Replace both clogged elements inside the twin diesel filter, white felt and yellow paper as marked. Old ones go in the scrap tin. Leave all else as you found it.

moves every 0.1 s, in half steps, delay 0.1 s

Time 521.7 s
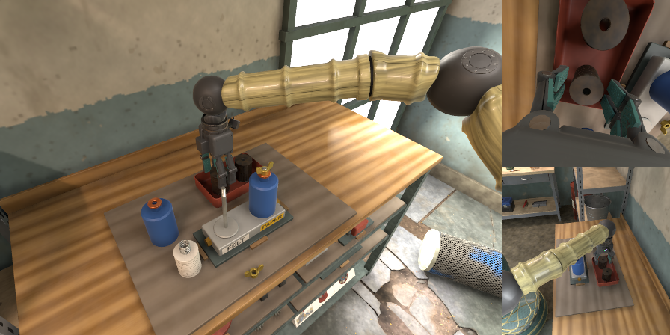C541 R478626393500600500559500420069e600552369

R502446499
R499438491e461476477
R497432476500500500503e459472473
R494428455e457464467
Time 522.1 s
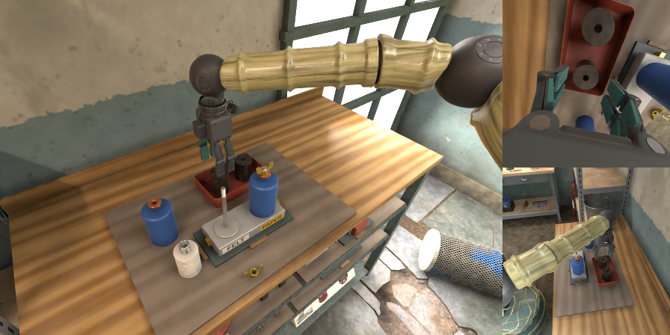C541 R478613391500600500559500420069e600547367

R490428432e452458463
R484432410e449454458
R480440391e445452454
R480456380e440458454
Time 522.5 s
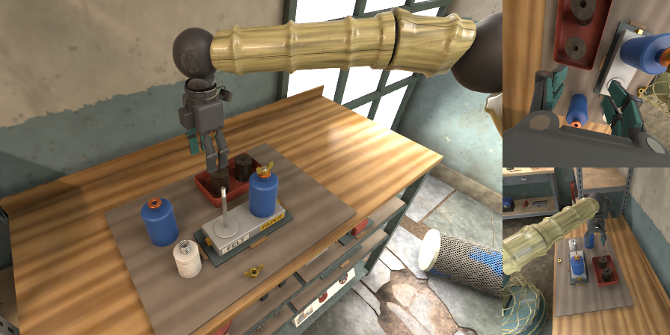C541 R475598375500600501559501420072e600537362

R480474377e436466454
R480506380e429478459
R480536384e423490464
R483560401e421504473
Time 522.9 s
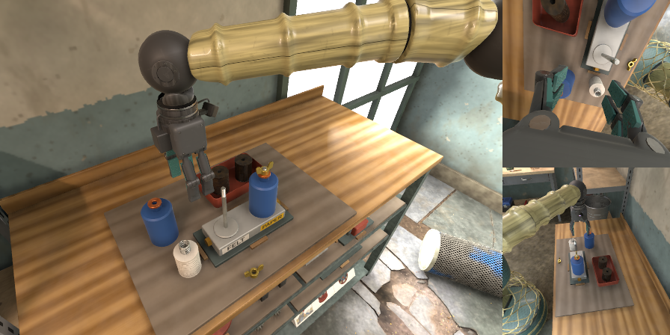C541 R470595348500600501559501420072e596528355

R488576421e423516480
R493578449e429522486
R495568468e433524489
R498542485
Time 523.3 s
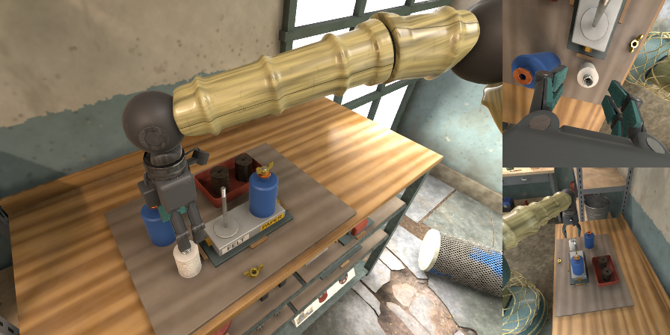C541 R467610333500600501560500420072e590529353

R502518496
hold
R503504501
hold
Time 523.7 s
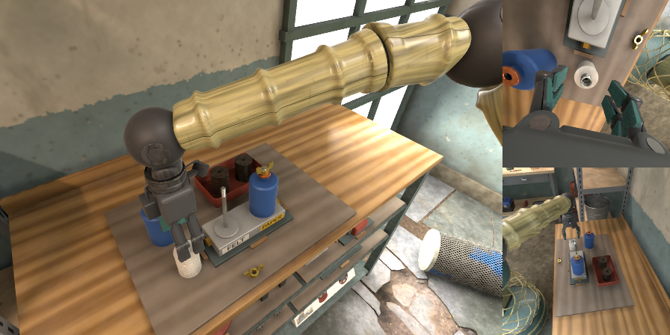C541 R467614331500600500559500420072e588531354

hold
R504500502
hold
hold
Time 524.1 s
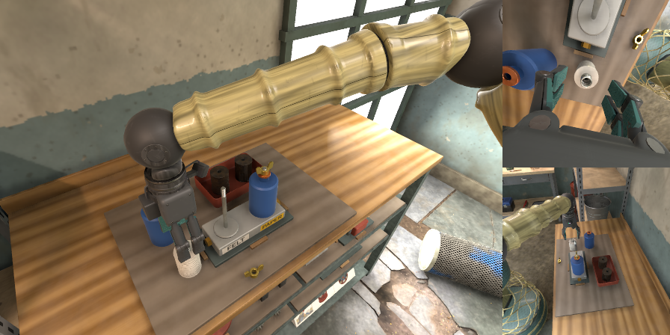C541 R467614331500600500560500420072e588531354

hold
R503528501
R504554502
R504566502e444534496
R503560501e445534498
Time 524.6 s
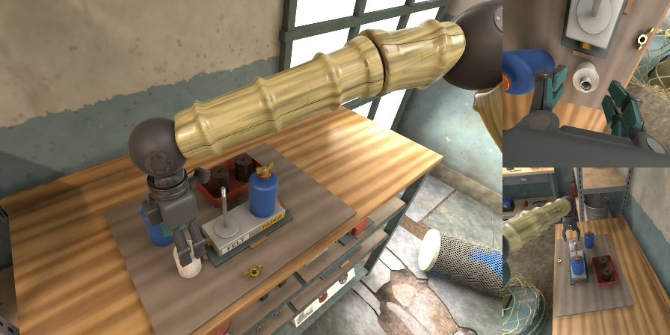C541 R467620332500600500560500420072e587533354

R503540501
R503518501
hold
R503502501
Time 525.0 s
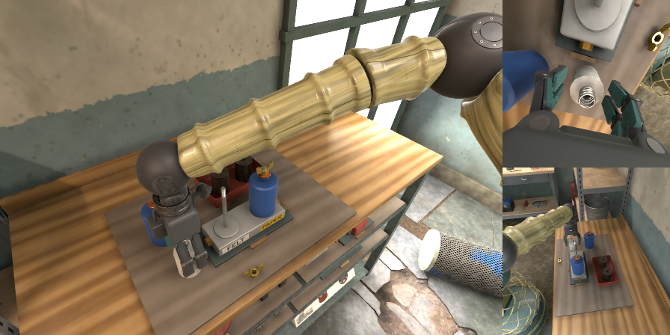C541 R467628332500600500560500420072e585536356

R503502501500502500473
R503502501
R503502501500500500500
hold
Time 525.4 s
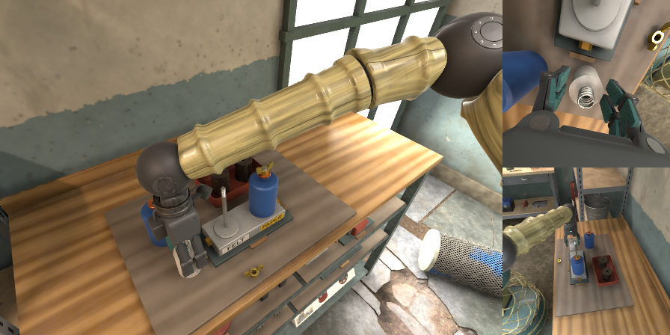C541 R467628331500600500559500419054e585536356

hold
hold
R501486502
R501468502
R503432501e471484475
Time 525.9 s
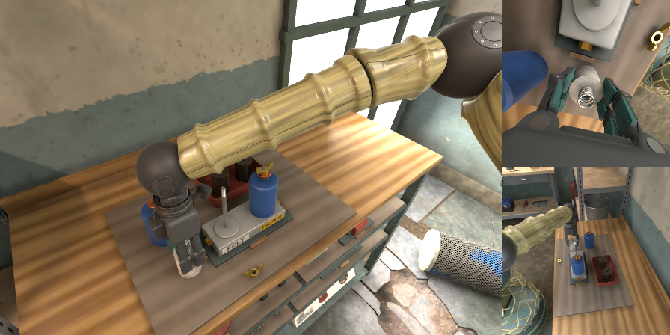C541 R467627332500600500559500419050e585536356

R503402501e477472469
R504378502e476464463
R505366504e477460460
R519366521e488462465
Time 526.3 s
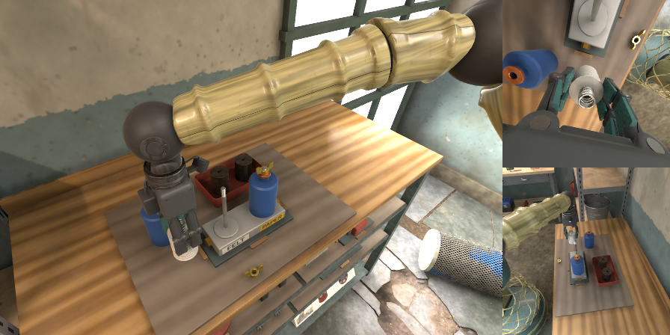C541 R467608332500600500559500419050e590529353

R541374541e504466475
R565400566e524478490
R581432582e533488501
R572470574e522500506
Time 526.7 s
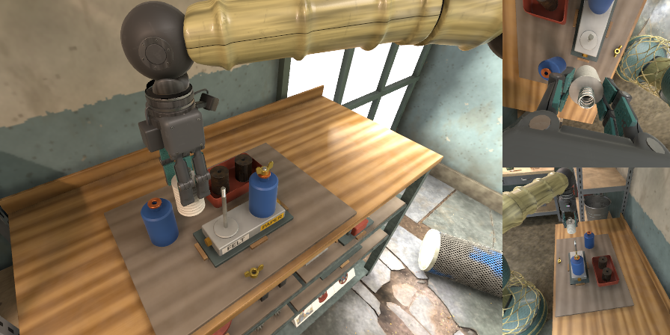C541 R475581339500600500559501419050e601521351

R552498553
R527518526
R509524507
R503520501
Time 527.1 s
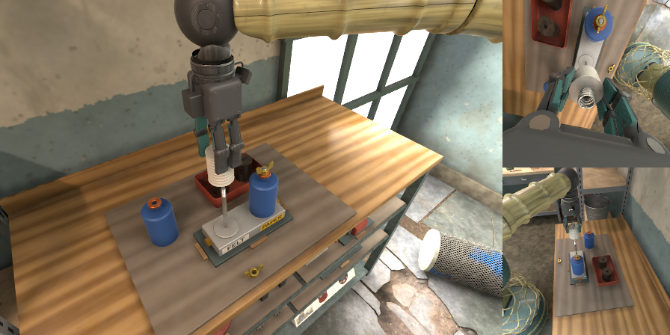C541 R486578351500600500559500419050e613522354

R503512501
hold
R503502501
hold
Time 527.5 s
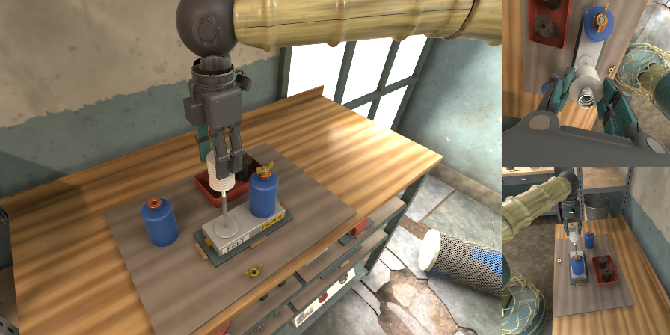C541 R486581351500600500559500419050e613522354

hold
R503512501
R503520501
R504520502
R504514502
